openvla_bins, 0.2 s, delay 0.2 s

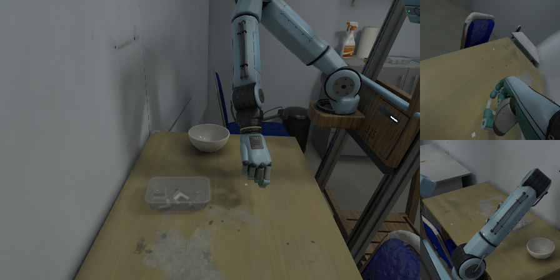R 133 119 820, -4 89 45, 18 45 -87, 15, tips 17 26 107, 17 67 108, 6 44 66, -10 42 59, -22 41 53. Camera 524, 2 -89 -45

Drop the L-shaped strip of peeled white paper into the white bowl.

108 105 149 129 132 149 33 128 128 128 128 128 128 128 128 128 128 128 128 128 128 128
